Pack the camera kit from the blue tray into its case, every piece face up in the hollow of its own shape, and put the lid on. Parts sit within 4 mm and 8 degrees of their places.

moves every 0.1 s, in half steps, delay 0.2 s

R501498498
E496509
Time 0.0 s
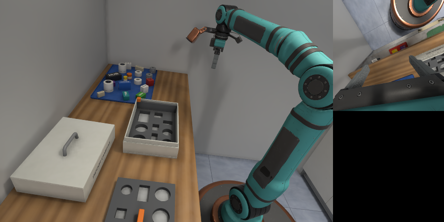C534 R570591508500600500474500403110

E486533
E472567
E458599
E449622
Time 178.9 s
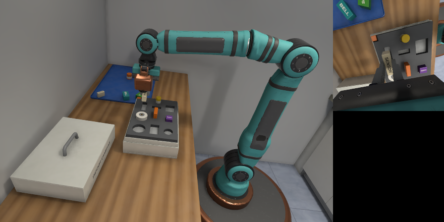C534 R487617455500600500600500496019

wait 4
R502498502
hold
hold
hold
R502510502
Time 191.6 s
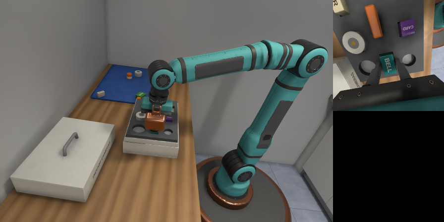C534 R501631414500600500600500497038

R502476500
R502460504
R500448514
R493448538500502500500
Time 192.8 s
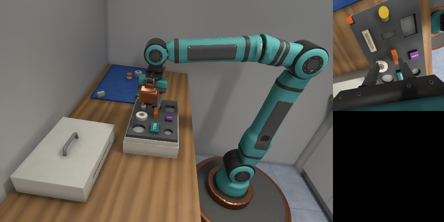C534 R493619446500600500599500484052

R468498642502520500500
R468500642502518502500
R467500642502520501500
R469506642502520501500
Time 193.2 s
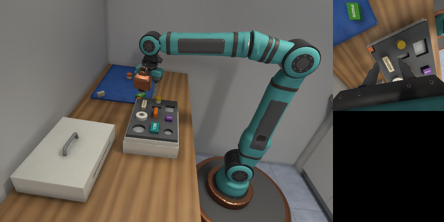C534 R489619467500600499597499474052

R468512640502520499500
R470528635502518499500
R471548628502518499500
R476568607503516501500
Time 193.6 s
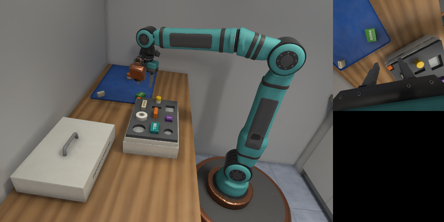C534 R482621492500600500593500463052

R481582578
R491578546501506502500
R497564521
R499540507
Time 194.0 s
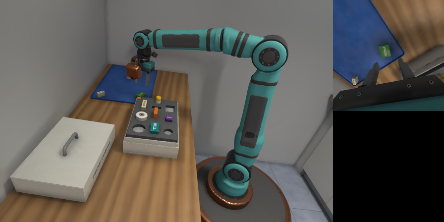C534 R479631507500600500590500456052

R500520500
hold
hold
R502498499
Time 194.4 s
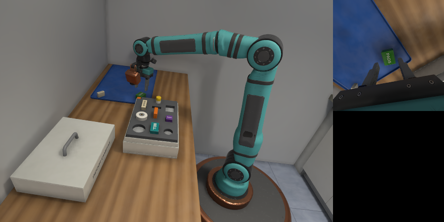C534 R478638508500600500590500456052

hold
R502500499
R502508499
R502520499500502500500
R502528499
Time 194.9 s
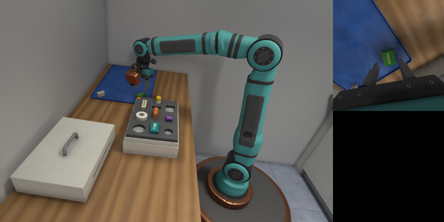C534 R479639508500600500590500456052

R500532500
R502530499
R502528499
R502524499
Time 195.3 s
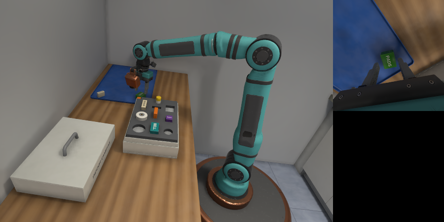C534 R478644509500600500589500455052

R502520499
R502514499
hold
hold
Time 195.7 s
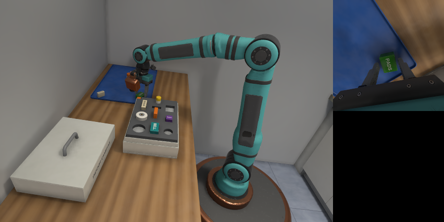C534 R479648509500600500589500455052

hold
R502498499502500499483
hold
hold
R501498497500500500500
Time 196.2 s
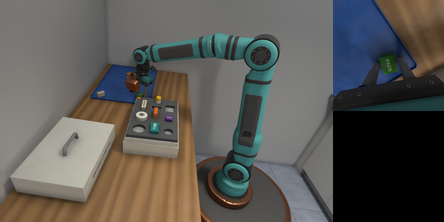C534 R479649509500600500589500455040

hold
R502498499500500500494
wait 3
R502484499
R501466497
R503436496500496500500
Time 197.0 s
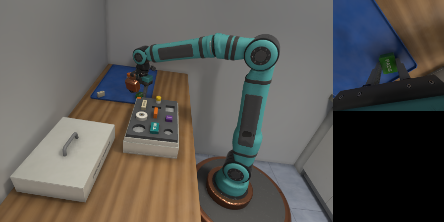C534 R479649509500600500589500455039

R505408493500494500500
R512384483500488500500
R522374472500482500500
R533374453500478500500
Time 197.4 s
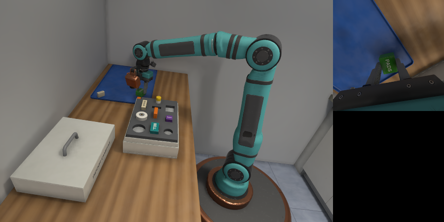C534 R479638508500600500590500457039

R547382438500478500500
R561402420500478500500
R571424407500478500500
R578450395500476500500
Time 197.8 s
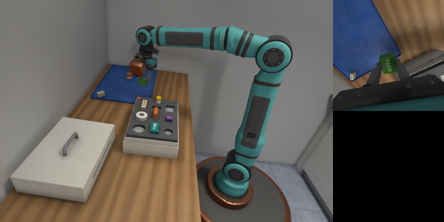C534 R484618501500600501595500468039

R583470389498476499500
R585486386498476499500
R586496384498478498500
R587504385500478500500
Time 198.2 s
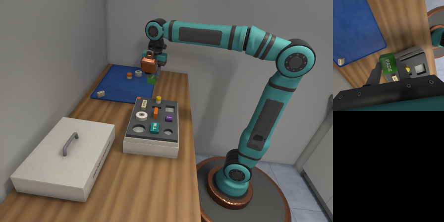C534 R499610481500600501598500483039

R585510387500480500500
R577520399498484500500
R563528415498490500500
R543534443
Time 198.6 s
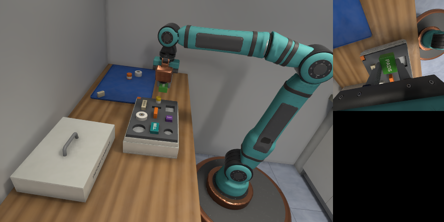C534 R511611465500600501600500493039

R523534471
R510522490
hold
R502502498
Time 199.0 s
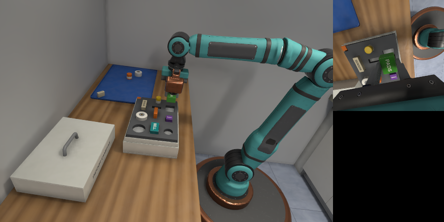C534 R517617456500600500600500496039

hold
hold
R502498500
hold
hold
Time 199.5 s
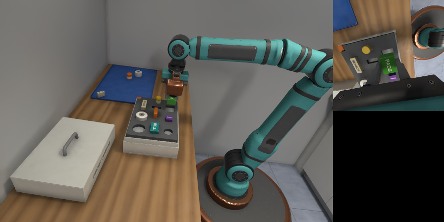C534 R518618455500600500600500496039

hold
R502510500
R504522502
R504538502
R504548500
R502546500
R502542500
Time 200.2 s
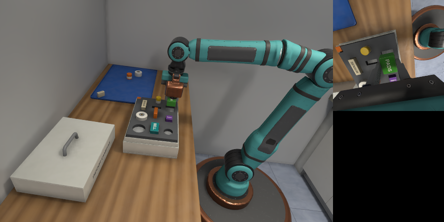C534 R518623456500600500600500496039

R502532500
R502526500
R502516500
hold
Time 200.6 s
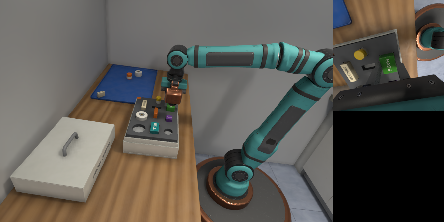C534 R518629456500600500600500496039

hold
R502500500500500500510
R502500500500500500506
hold
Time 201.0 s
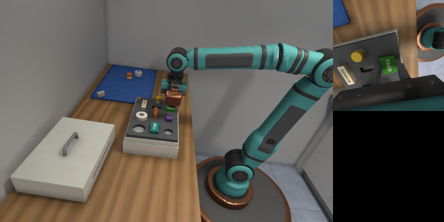C534 R518630456500600500600500496039

hold
R502496498
R500484498
R500468502
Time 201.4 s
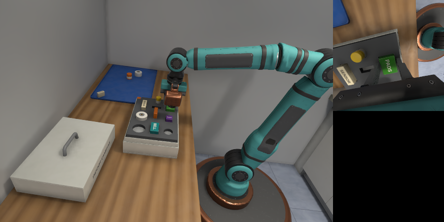C534 R518631456500600500600500496045

R497450514
R489442532500498500500
R474446565
R461456595500498500516
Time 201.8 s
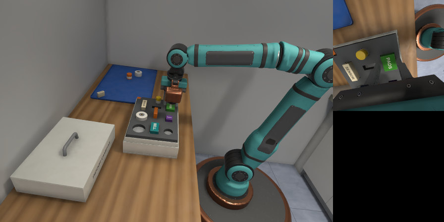C534 R517623459500600500600500497045

R453470619500498500500
R450482631500496500500
R449490635
R448496637502496500500
